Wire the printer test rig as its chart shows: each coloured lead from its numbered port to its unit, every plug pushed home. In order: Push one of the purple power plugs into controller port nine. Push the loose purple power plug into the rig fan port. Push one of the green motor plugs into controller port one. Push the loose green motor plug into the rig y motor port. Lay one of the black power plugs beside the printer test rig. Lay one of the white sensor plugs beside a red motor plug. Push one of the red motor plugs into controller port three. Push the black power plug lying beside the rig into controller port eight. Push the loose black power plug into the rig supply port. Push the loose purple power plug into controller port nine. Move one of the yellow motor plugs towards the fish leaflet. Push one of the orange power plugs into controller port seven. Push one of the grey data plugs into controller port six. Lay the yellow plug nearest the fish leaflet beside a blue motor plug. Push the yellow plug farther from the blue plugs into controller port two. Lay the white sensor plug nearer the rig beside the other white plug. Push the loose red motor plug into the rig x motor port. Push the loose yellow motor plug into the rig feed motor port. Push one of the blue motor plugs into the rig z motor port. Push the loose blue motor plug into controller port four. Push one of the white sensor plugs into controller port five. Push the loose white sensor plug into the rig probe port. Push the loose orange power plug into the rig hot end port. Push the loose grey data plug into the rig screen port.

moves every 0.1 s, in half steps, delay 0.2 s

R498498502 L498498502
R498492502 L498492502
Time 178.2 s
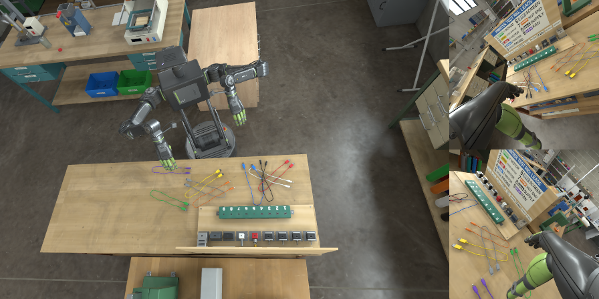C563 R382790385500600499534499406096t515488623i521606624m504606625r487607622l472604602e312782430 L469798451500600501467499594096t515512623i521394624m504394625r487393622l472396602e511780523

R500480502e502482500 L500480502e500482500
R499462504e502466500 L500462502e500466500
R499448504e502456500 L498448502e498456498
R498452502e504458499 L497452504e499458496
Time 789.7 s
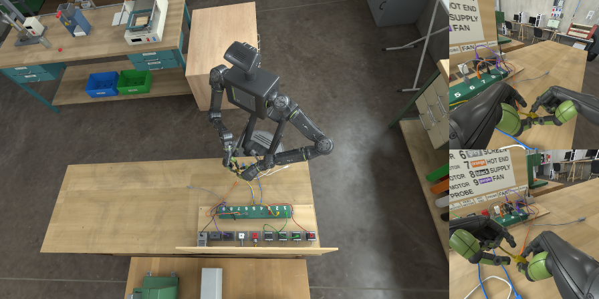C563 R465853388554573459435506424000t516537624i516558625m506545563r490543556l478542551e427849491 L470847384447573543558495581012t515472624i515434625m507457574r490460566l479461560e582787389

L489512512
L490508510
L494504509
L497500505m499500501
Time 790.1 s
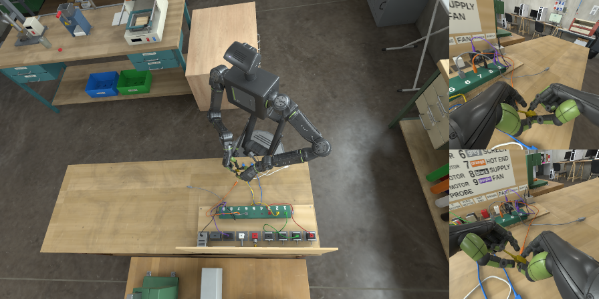C563 R464853388554573459435506424000t515537624i516558625m506545563r490543556l478542551e427850492 L468850385448572546558490581012t515472624i515434625m507457574r490460566l479461560e579787388

hold
hold
hold
L498498510491498496500t500496500i500505500
L495498513485496495500
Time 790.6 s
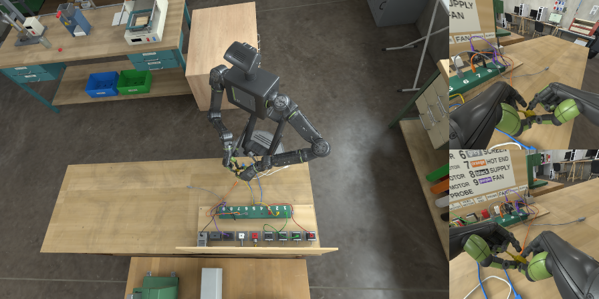C563 R464853388554573459435506424000t515537624i516558625m506545563r490543556l478542551e427849492 L468851385448572546558490581012t515472624i515434625m506457574r490460566l479461560e579788387

Rt505521492 L496498511489496496500t500496500i500505500
Lt501501500i501505500
L497498505498500500500i501505500
Lt501496499i501503499
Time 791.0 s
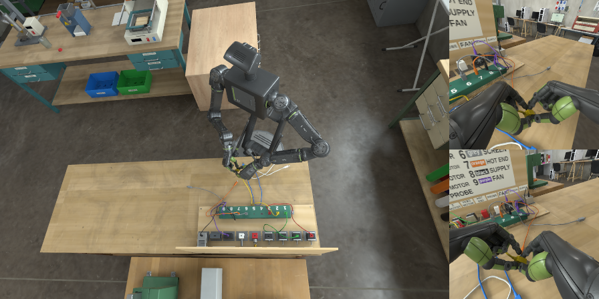C563 R464853388554573459435506424000t513537624i516558625m506545563r490543556l478542551e427849492 L467851386449577539556495583008t514470624i515439626m506457574r490460566l479461560e579790388

Rt507522491 Lt501490498i501507497m501500498r500500498l500500498
Lt501495499i501507498m501500500r500500499l500500499
Lt502493498i501508498m500500498r500500498l500500498
Li501506499m500500498r500499498l501499498
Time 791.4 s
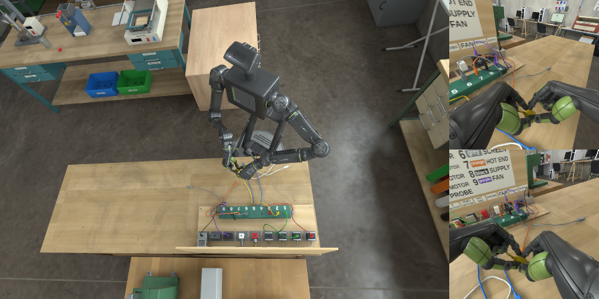C563 R464853388554573459435506425000t514537624i516558625m506545563r490543556l478542551e427849492 L467851386449577539556495583004t514469624i516443624m506456573r490460565l478461559e579790388

Lt502492498i501507498m500500497r500500497
Lt502491498i501508498m500500497r500500497l501499498
Lt502490498i501509497m500500497r500500497l500500498
Rt508522491i503479491 Lt502488497i502510496m500500497l500500498
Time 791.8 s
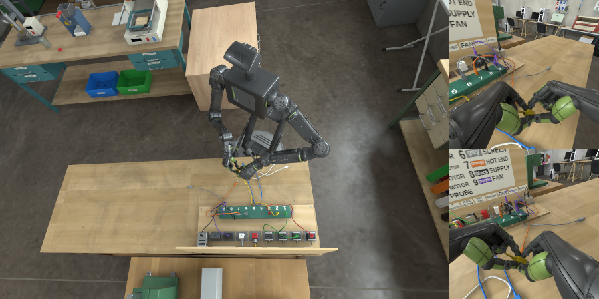C563 R464853388554573459435506424000t514537624i516558625m506545563r490543556l478542551e427849492 L467851386449577539556495583003t514469624i516445625m506456570r490460562l479460556e579790388

Lt502486496i502512495m500500497r500499498l500500498
Ri500477490 Lt502485496i502512496m500500497r500499498l500499498
Ri492476488 Lt502482494i502510496r500499498l500499498
Rt508521491 Lt502481494i502512495m500499498r500499498l500499498
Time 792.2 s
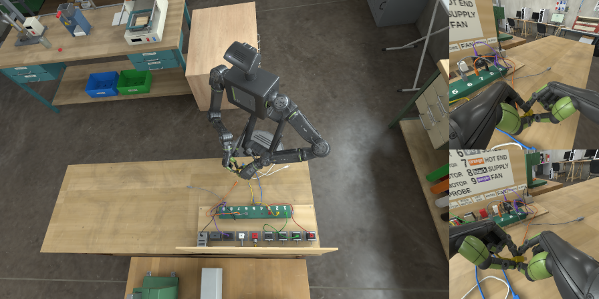C563 R463854388553574459434506425000t516538624i529555625m506545563r490543556l478542551e427850492 L468850386449577539556495583003t515470625i517449623m506456566r490459560l479460554e579789388

Rt513521491i501478490
L499500504t502480494i503517493r500499498
L501500506t502479493i503518492
Rt512522491i499477489 Lt503478493i504519492
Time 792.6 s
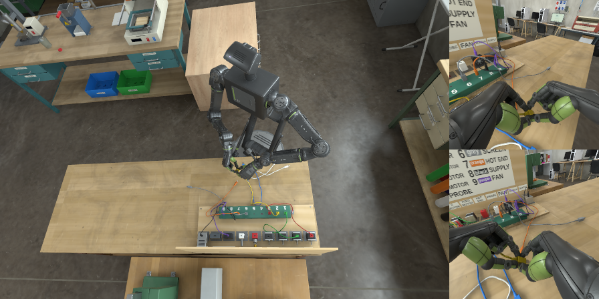C563 R464853388554574459434506425000t514538623i521557626m506545563r490543556l478542551e427850492 L468850386449577539556495583002t514468624i517447625m506455564r490458557l478458552e579789388

Lt503478492i503520491
Lt503477491i503521490
Rt513523490i502479491 Lt504477491i505523489
L499500506t504476491i505524488m500500499
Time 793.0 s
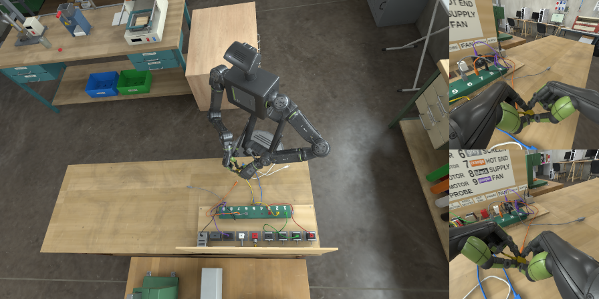C563 R464853388554574459435506425000t514537624i517557625m506545563r490543556l478542551e427850492 L468850386449577539556495583001t513466624i516446625m506455564r490458557l478458552e579789388

Ri503480492
hold
Rt510518493i502485494
Rt508513496i501488496
Rt507510497i501491497
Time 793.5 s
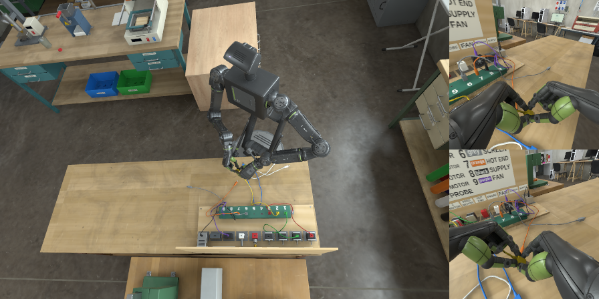C563 R464853388554574459435506424000t514537624i516558626m506545563r490543556l478542551e427850492 L468850386449577539556495583000t513466624i516445625m506455563r490458557l478458552e579789388

Rt506508498i501493498
R502496502t505507498i501494498l500500501
R500498502t505506498i501495498m500500502r500499501
R499500504t504505499i500496499r500499502l501499502
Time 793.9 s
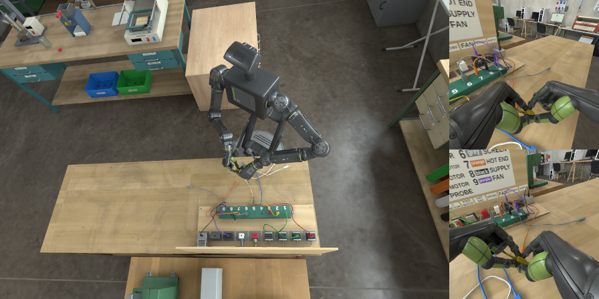C563 R464853388554574459435506424001t514536624i516558626m506545563r490543556l478542551e427850492 L468850386449577539556495583000t513466624i516445625m506455563r490458557l478458552e579789388

R497502505m500499503r500499503l501499502
Ri500497499m500499503l501499502
Rt503505499m500500503r500499502l500500502 Lt504483494i503518492m500500499r499499499l500500499
Rr500499502l500500502 Lt504490497i502511496
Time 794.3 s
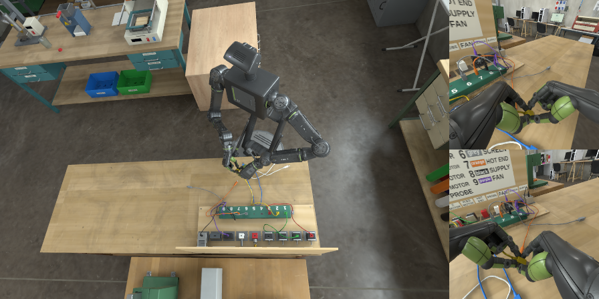C563 R464853388554573459435506424001t514535625i516558626m506544565r490542558l479541553e427850492 L468851387449577539556495582000t513465624i516446625m506455563r490458557l478458552e579790388

Rt503504499m500500502
Lt503489497i501513495
Rr500500501l501499501
Rt501502500i500499500 Lt502490497i501512496
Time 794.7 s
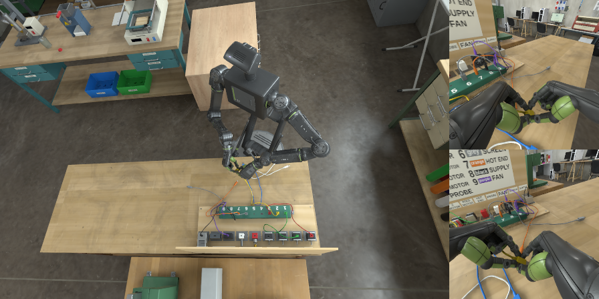C563 R464853389554573459435506424001t514535625i516558625m507544568r490541561l478540555e427850492 L468851387449577539556495582001t513466624i517445626m507455562r489457556l478458551e579790388

R504496503t500501500i500501500m500500499r500500499l500500499 Lt502491498i500510497
Rt500498500i500502500r500500499l500501499 Lt503492498
R504496503t500497500i499502500 Lt503492498i502509497
R499498504i500501500 Lm500500501
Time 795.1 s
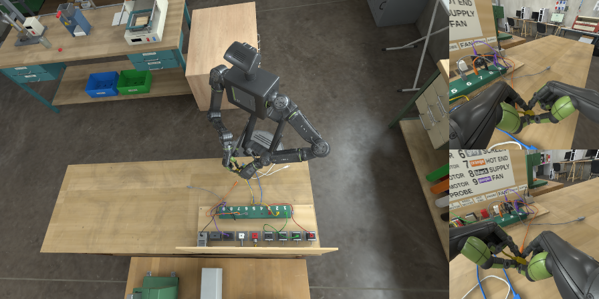C563 R464853389554573459435506424002t514534625i516559626m507544568r490541561l479540555e427850492 L468851387449577539556495582001t513466624i516445626m507455562r489457556l478458551e579790388

R497500505i500501500 Li501508497r500500501l501500501
R494504507 Lt502491498i501507498
R494504507 Lm500500501r500501501
R497502505 Lt501492498
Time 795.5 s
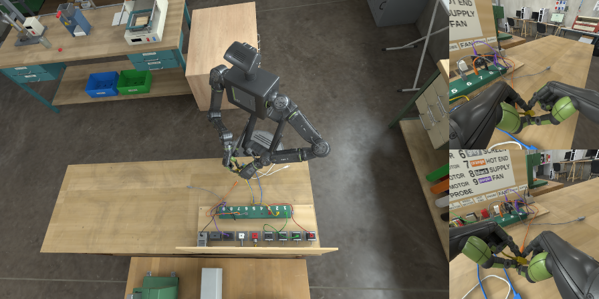C563 R464853389554573459435506424005t513532625i516561626m507544568r490541560l479541555e427850493 L468851387449577539556495582002t514467624i517446626m507455563r489457556l478458551e579790388

R497500504
hold
hold
Ri499500499
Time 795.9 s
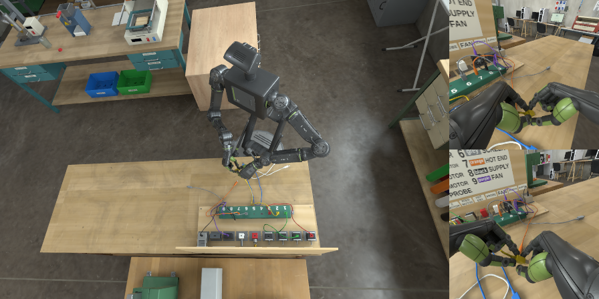C563 R463854389554573459435506424006t514532625i516562626m507544568r490541560l479541555e426850494 L468851387449577539556495582002t514467624i517445626m507455564r490458557l478458552e579790388

Rt501507500i500494500m500500507r500499506l500499505
R498496502i500495500
R496496499t501507500i500501500
Rt501505498i501495498
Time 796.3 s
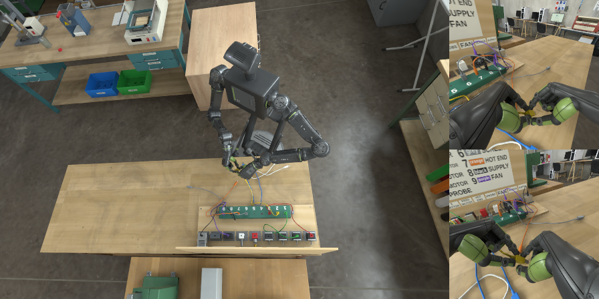C563 R463854389554573459435506424004t514533625i515561626m507543569r490541562l479540556e426850494 L468851387449577539556495582002t514467624i517445626m506455564r490458557l478458552e579790388

Rt502511496i502488496m500500498r500500498l501500499 Lt501493498i501508497m500501501r500500501l500501501
Rt503516494i503481494m500500497r500500497l501500497
Rt503519493i503481493m500500497 Lt500494498
Rm500500497r500500497l501500497
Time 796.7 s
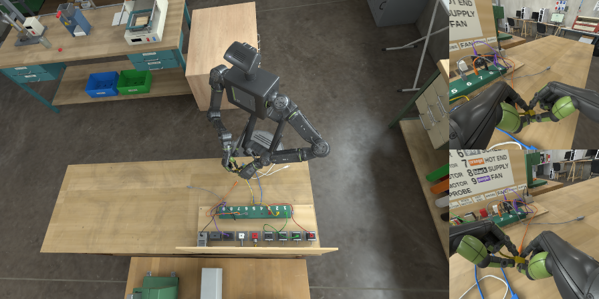C563 R463854389554573459435506424000t514536625i516559625m507544573r490540565l479539559e426850493 L468851387449577539556495582001t514466624i517445626m507456565r490458558l478459552e579790388

Ri503483494m500500497r500500497
Rm500500497r500500497l500500498
Rm500500497r500500497l500500498
hold
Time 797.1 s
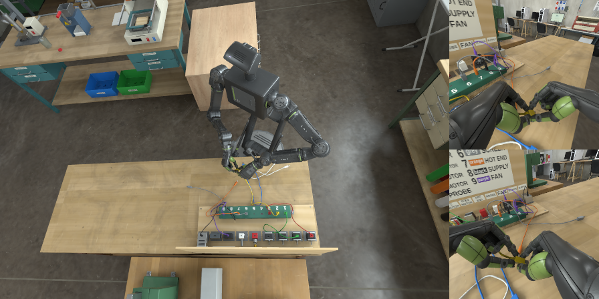C563 R463854389554573459435506424000t514536625i516558626m507544570r491540561l479540555e426850493 L468851387449577539556495582001t514466624i517445626m507456565r490458558l478459553e579790388

Rt504519493i503483493m500500497r500501497l500501498
Lt500497500i500504499
Rm500500497l500501498 Lt500499500i500499500
Rm500500497r499501499 Lt500502500i500498500
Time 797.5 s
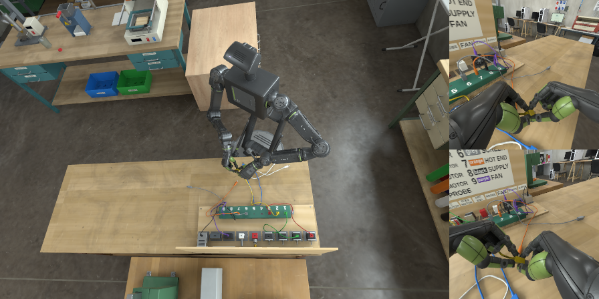C563 R463854389554573459435506424000t514536625i517558626m507544566r491540558l479540553e426850493 L468851387449577539556495582001t514467624i517445626m507456565r490458558l478459553e579790388

Lt500504500i500496500
Lt500507500i499491499m500500502r500500502l500500502
Rm500501499r500501499l500501499 Lt501506500m500501505l501501504
Lt501500500i499495500m500500504
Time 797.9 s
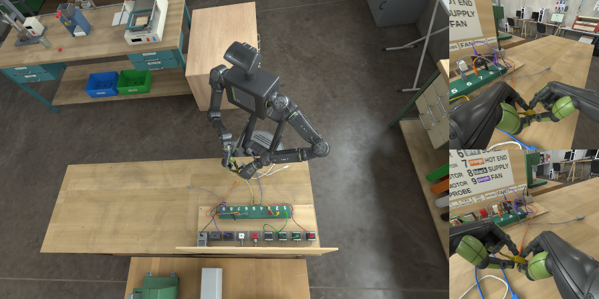C563 R463854389554573459435506424000t514537625i517558626m507544563r490541557l479541552e426850493 L468851387449577539556495582005t513469624i516442626m507456565r490458558l478459553e579790388

Li499499500m500499504r500502504l501501504
L499498504t501497500m500499503
L499500506r500501504
L497502505m500500502l500500501
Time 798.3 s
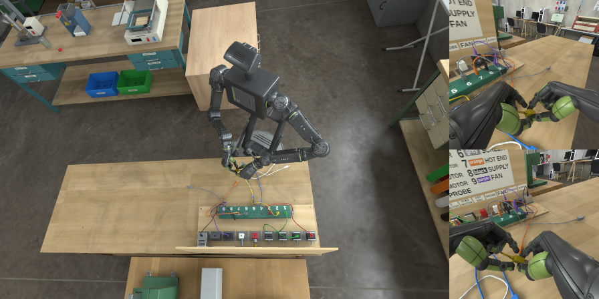C563 R463854389554573459435506424000t515537625i517558626m507545562r490542556l478542551e426850493 L468851387449577539556495582011t514471624i515435626m507456570r490459562l479461558e579790388

L497502505m499500502r500500502l500500501
L497502505m499500503
hold
Lm500500503
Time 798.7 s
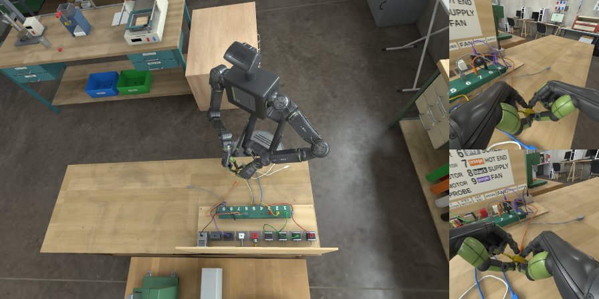C563 R463854389554573459435506424000t514537625i517558626m507545562r490542556l478542551e426850493 L467852387449577539556495583010t515470624i515436625m506456573r490460565l478461559e578790388

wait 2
Lm500500502
hold
Rt505518493r500501500
Lm500500501
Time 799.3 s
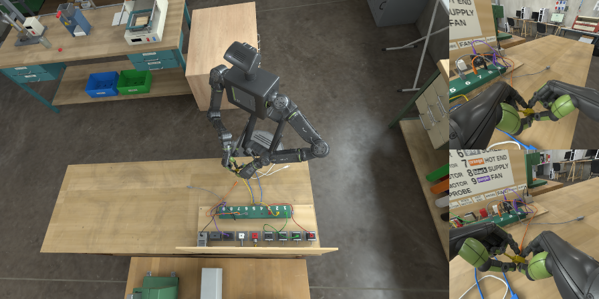C563 R463854389554573459435506424000t514537624i517558626m507545562r490542556l478542551e426850493 L467852387449577539556495582009t515470624i515436625m506456575r490460566l478461559e578790388

hold
Lt500495500i500505500m500501500
L497500504m500500499
Li501505500
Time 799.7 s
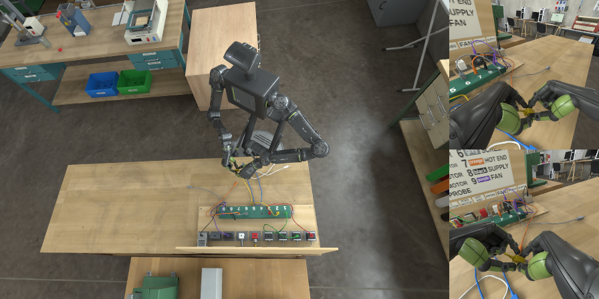C563 R463854389554573459435506424000t515537624i517558626m507545562r490543556l478542551e426850493 L467852387449577539556495582009t515470624i515436625m506457575r490460566l478461559e578790388

L497500505t500496500i501505500
L497500504t500501500i501505500
Lt501495498i501506498
Lt501486496i502514495m500500498r500500498l501500498
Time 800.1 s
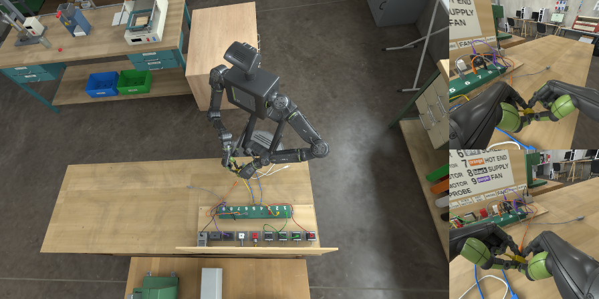C563 R463854389554573459435506424000t515537624i517558626m507545562r490543556l478542551e426850493 L467852387449577539556495583002t515466625i516441626m506457573r490460566l478461559e578791387

Lt502478493i503520492m500500497r500500497
Lt502478493i503520492m500500497l501499497
Lm500500497r500500497
Li504520491m500500497r500500497l501500498
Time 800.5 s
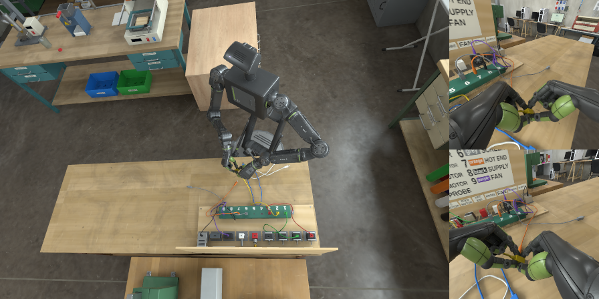C563 R463854389554573459435506424000t515537624i517558626m507545562r490543556l478542551e426850493 L467852387449577539556495582000t515465624i516443626m506456570r490460563l479461557e578791387

Li504521491m500500497l500500498
Lm500500497r500500497l500500498
hold
Lt503479492m500500497r500499497l500499498
hold
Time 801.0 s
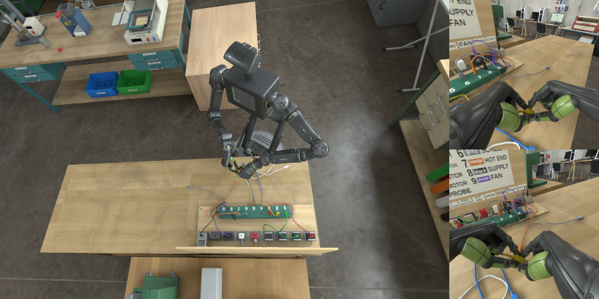C563 R463854389554573459435506424000t515537624i517558626m507545562r490543556l478542551e426850493 L467852387449577539556495582000t515465625i516443626m506456566r490460559l479460554e578791387

hold
Lm500499498r500499499l500499498
Rt504517494
Rt502508497i501492497
Rt500499500i500501500 Lr500499499
Rt500498500i500502500
Rt501496500i500504500
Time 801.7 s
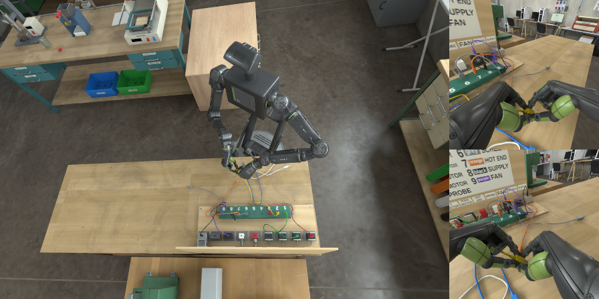C563 R463854389554573459435506424001t515536624i517559626m507545562r490543556l478542551e426850493 L467852387449577539556495582001t515465624i516443626m507455563r490458557l478458551e578791387

Rt501492500i499507500m500499503r500499502l500499502
Rt502492500i499505500m500499504r500497504l500499503
Rt502492500m500500506r500498506l501498506
Rt502494500m499500506r500499504l500499504
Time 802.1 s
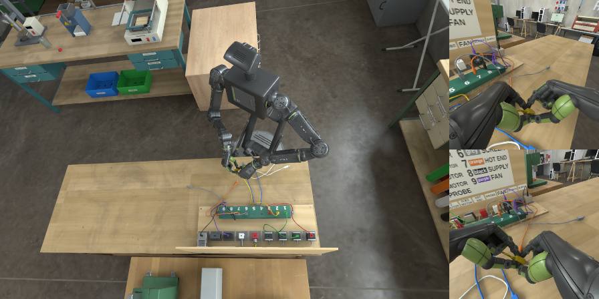C563 R463854389554573459435506424009t513530624i516565626m507544565r490541558l478541552e426850493 L467852388449577539556495582001t515465624i516443626m507455562r490458556l478458551e578791387

Rt502497500l500500503
Rt501500500m500501503r500500502l500500502
Rt500503500m500500502
Rm500500502r500500502
Rm500500502r500500502l500500501
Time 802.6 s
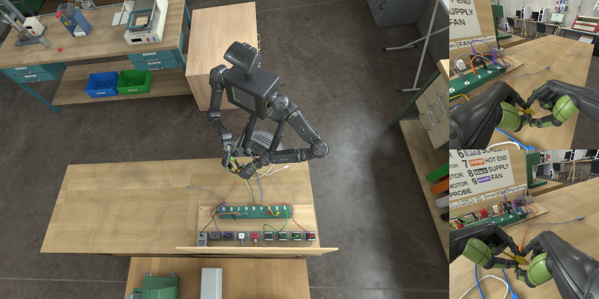C563 R463854389554573459435506424014t515526624i516566626m506544572r490540564l478540558e426850493 L467852387449577539556495582000t515464624i516443626m507455562r490458556l478458551e578791387

Rt500502500m500500502r500500502
Rt500503500
R497498504m500499501l501499501
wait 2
Rt500501500
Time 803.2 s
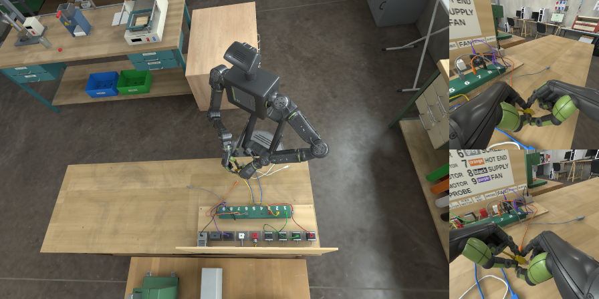C563 R463854389554573459435506424011t515528624i516566626m506543574r490540566l479539559e426850493 L467852387449577539556495582000t515464624i516443626m507455562r490458556l478458551e578791387

Rt500494500i499507499 Lt503477491i504523490r499499500
Rt500492500
Ri499505500
Rt500497500
hold
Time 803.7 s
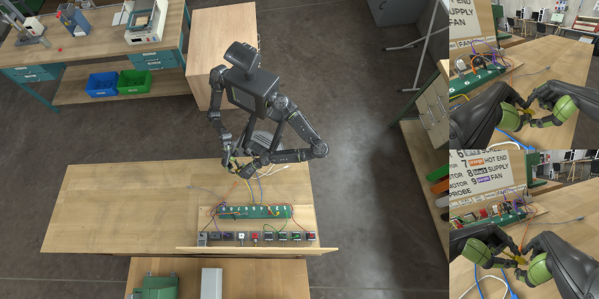C563 R463854389554573459435506424021t515521624i515572625m506543574r490540566l479539559e426850493 L467852388449577539556495582000t515464624i517443626m507455562r490457556l478458551e578791387

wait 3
R497494505
R494488509
R485478513
R473466521e467488501
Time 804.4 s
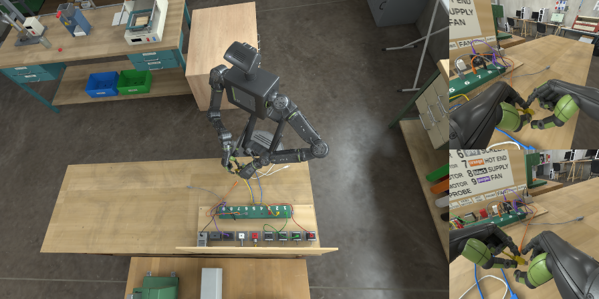C563 R462853390554573459435506424022t515521624i515572626m506543574r490540566l479539559e425850494 L467852387449577539556495582000t515464624i517443626m507455562r489457556l478458551e578791387

R455456531497500504500e435476509 L512494500498496498500
R434452543496498507500e430478524 L529490496495492493500
R420458551496498511500e442484541 L556486487493486486500
R415466554495498513500 L580482480492480480500
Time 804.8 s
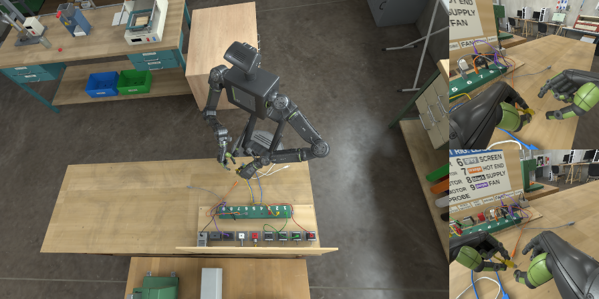C563 R455846394553574458435504425022t515521624i515572626m506543574r490540566l479539559e418847495 L469852387450578538555495584000t515464624i517443626m507455562r489457556l478458551e579790388

R413470553495498513500 L593478476491476476500
R412472551493498513500 L595478475491476476500
R412474551493498513500 L595478475493476476500
R409474553495498513500 L593478474495476474500
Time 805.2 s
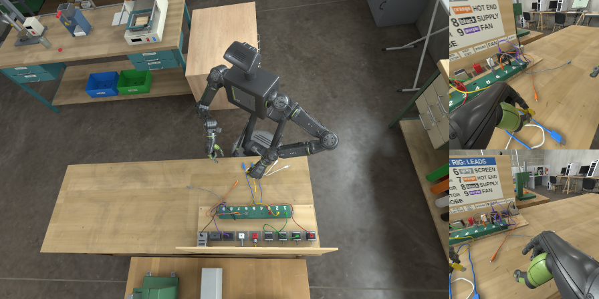C563 R436839405546577456436495424022t515521624i515572626m506543574r490540566l479539559e405844506 L486848382457587525540493591000t515464624i517443626m507455562r489457556l478458551e589784395

R409474553495500513500 L594478472497476475500
R410474551493500513500e451448580 L594480472497476475500
R412474551493500513500 L594480472497476473500
R411474553496500511500 L594478472499476473500
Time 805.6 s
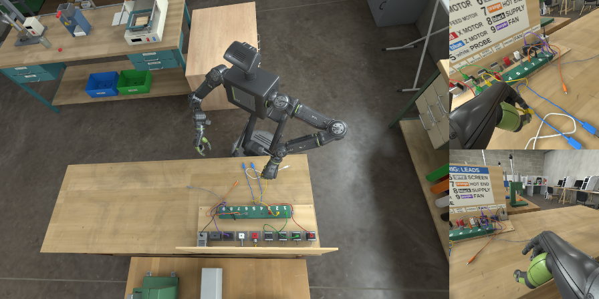C563 R414834417538579452437484424022t515521624i515572626m506543574r490540566l479539559e391833526 L510844374472595514519491598000t515464624i517443626m507455562r489457556l478458551e601776408

R411474553496500511500 L594478472501476474500e521492537
R410474551493500513500 L592478472501476474500
R410474551493500513500 L581482474503478476500
R410474551493500513500 L566486479504482480500
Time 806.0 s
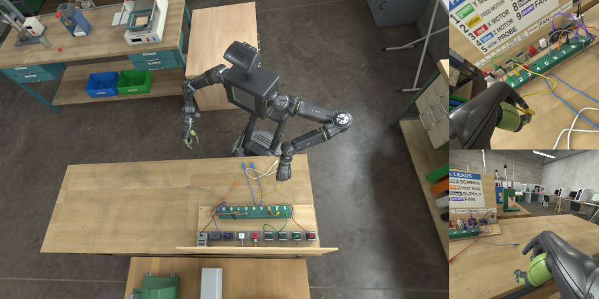C563 R394828428530581449439475425022t515521624i515572626m506543574r490540566l479539559e384819544 L530840368488599511500489599000t514464624i517443626m507455562r489457556l478458551e606774417

R410476551493500513500 L541490488502490488500
R412476551493500513500 L517494495
R412474551494500511500
R414474550494500511500
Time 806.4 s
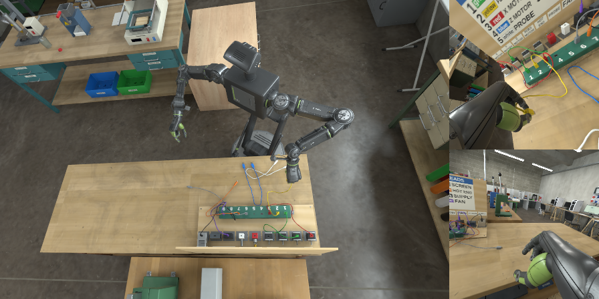C563 R374823438523580445442466426022t515521624i515572626m506543574r490540566l479539559e382798559 L540838364496599512490487599000t514464624i517443626m507455562r489457556l478458551e607772419

R426478542494500511500e501374516 L500500500
R445484529496502509500e504420503
R454486523497502505500
R461490522499502504500 Lt505477491
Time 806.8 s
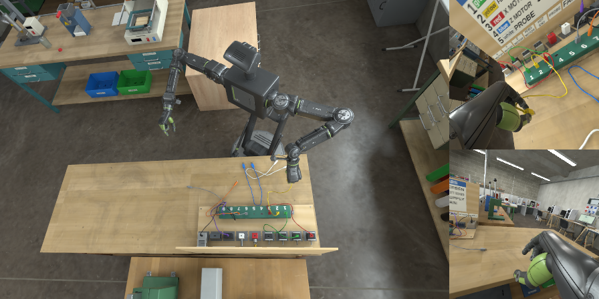C563 R358818447516580442445458428022t515521624i515572626m506543574r490540566l479539559e382773564 L540838364496599512490487599000t514464624i517443626m507455562r489457556l478458551e607773419

R461486522497502505500
R458488526497500505500
R458488526496500507500
R470490518
